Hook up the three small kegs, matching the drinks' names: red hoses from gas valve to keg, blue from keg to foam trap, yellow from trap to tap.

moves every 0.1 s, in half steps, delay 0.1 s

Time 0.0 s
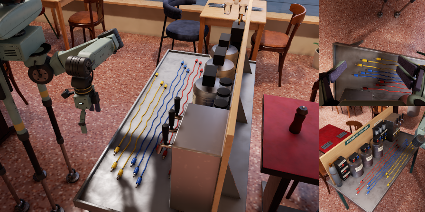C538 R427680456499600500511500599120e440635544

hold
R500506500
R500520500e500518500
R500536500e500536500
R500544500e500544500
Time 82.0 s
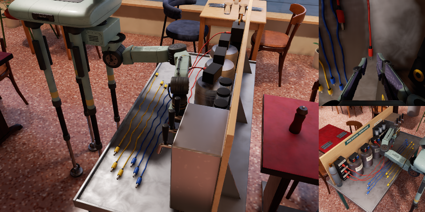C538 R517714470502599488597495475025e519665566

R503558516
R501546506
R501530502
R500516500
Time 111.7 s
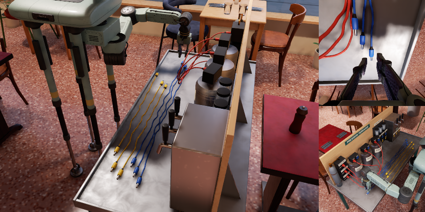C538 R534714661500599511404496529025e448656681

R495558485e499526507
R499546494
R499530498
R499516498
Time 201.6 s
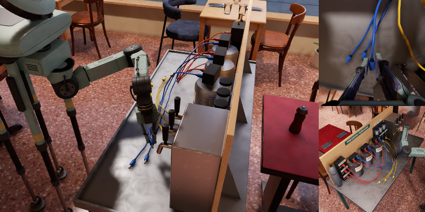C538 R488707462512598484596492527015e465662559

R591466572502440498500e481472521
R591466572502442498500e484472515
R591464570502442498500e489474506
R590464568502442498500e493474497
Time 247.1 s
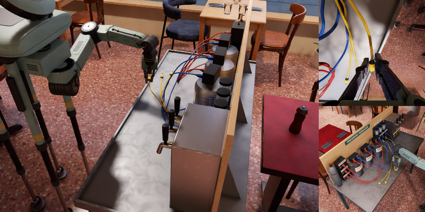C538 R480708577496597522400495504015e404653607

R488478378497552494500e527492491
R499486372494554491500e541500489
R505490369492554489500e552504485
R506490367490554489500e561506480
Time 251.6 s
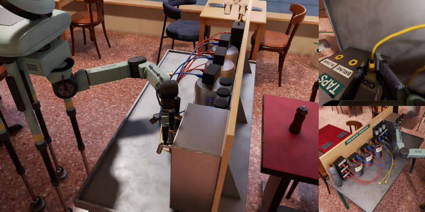C538 R510706441510586451527545585015e469675552

R522500498
R516500499497496496500
R508500501498498498500
R502498500500500500500
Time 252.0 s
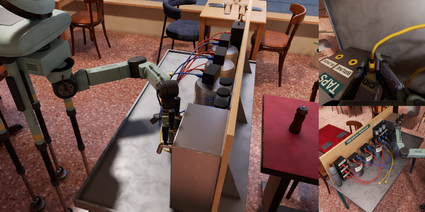C538 R510706441510586451527546585015e469675552

R496498501
R496498501500500502500
hold
hold
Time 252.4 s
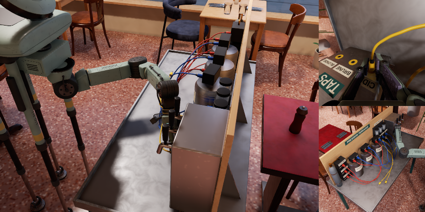C538 R510706441509586451527546585015e469675552

R500500500500500500500
hold
hold
hold
R498500500500500500510
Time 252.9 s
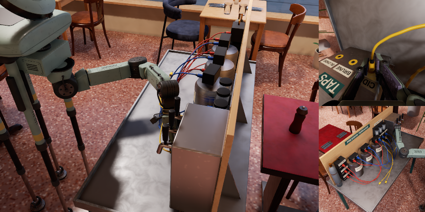C538 R510706441509586451526546585015e469675552

R498500500500500500509
hold
hold
hold
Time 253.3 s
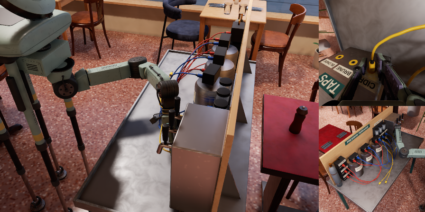C538 R510706441509586451527546585025e469675552

R498498502
R493494505
R488486512
R484480523
R473478543504494499500
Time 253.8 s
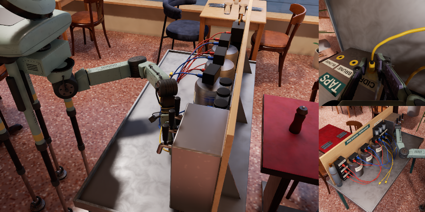C538 R508704443509586451527546585025e469674554

R462480563508488499500
R449488582510482498500e463468569
R441498597514478498500
R438504606516476499500
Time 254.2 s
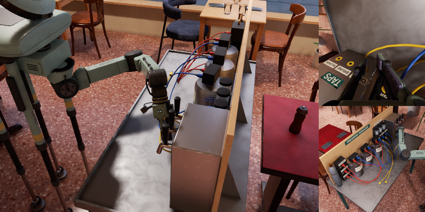C538 R500700456515588456520541589025e463670566

R437508612516474501500e438474579
R440508617516470501500e430472579
R448508616516470501500e427478573
R461510620515468504500e422482568
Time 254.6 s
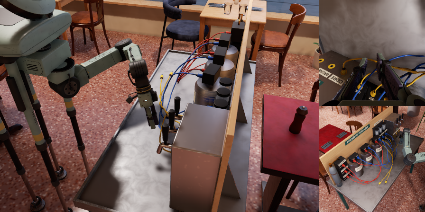C538 R487701480523592470501531595025e449664583

R476510624513464504500e419488562
R486510626513462504500e416490557
R493510627513462506500
R496510633513460506500
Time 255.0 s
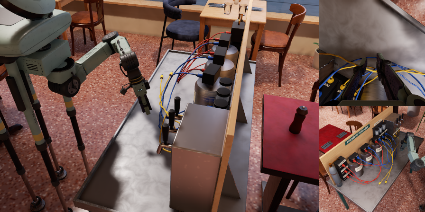C538 R480704510528595488472520594025e426662601

R496510633511460506500e417496536
R495510631512460508500e418492532
R495508629512460508500e427496524
R495508631510460509500e430500520
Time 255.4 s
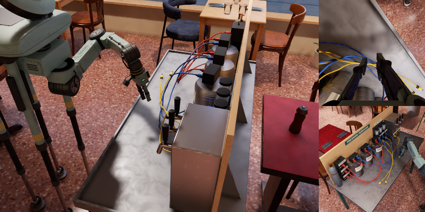C538 R479705536525597501448512584025e412662607

R495508631510460509500e436496515
R495510631510460509500e445494509
R495510629510462509500e452492506
R501510630508460509500e464494504
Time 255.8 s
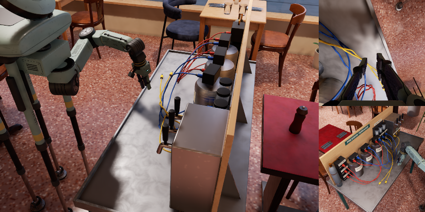C538 R478708568515598515422502563025e395662611

R508508624508460509500e484494501
R525508615505462507500e506496499
R545508612503462506500e532494495
R562508603503462504500
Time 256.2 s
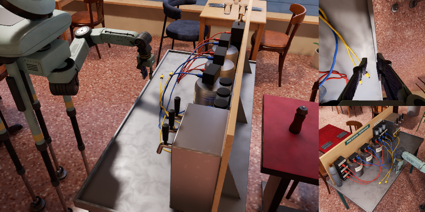C538 R480709591505598521409496540025e394661611

R573508597502462502500
R568508580502468500500
R555506562504476499500e556500485
R539504540504484499500
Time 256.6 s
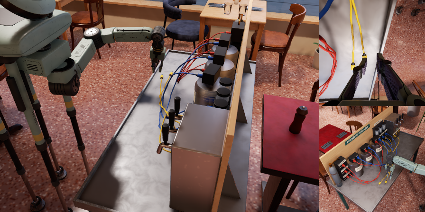C538 R493711612496598521401493514025e407662609

R521500519
R509500507502498498500
R504500501
R502500500500500500500
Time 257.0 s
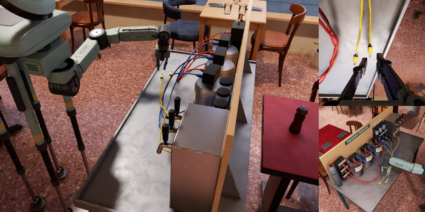C538 R498712618494597522400493506025e412662607

hold
hold
hold
hold
R501510494500502500500
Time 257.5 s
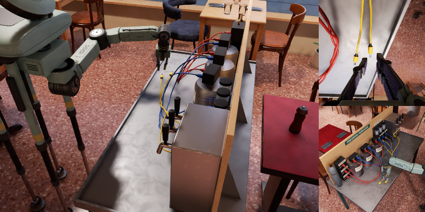C538 R499712618494597522400493506025e413662607

R500522488
R499540482500504500500
R500554478502506500500
R501556484e497520505
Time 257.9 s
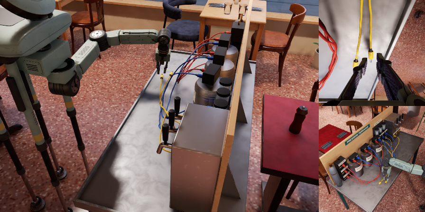C538 R499718615495597522401493509025e412665607

R499546494
R500528500
R500516500
hold
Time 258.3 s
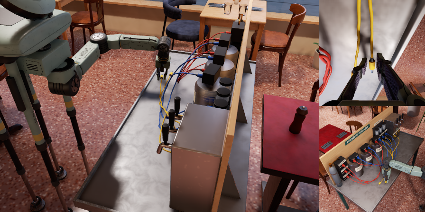C538 R499727614495597523401493510025e412669608

hold
R500502498498500500475
hold
hold
R502500500
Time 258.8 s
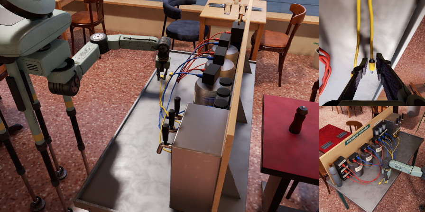C538 R499727614495597522401492510020e412669608

hold
hold
hold
hold
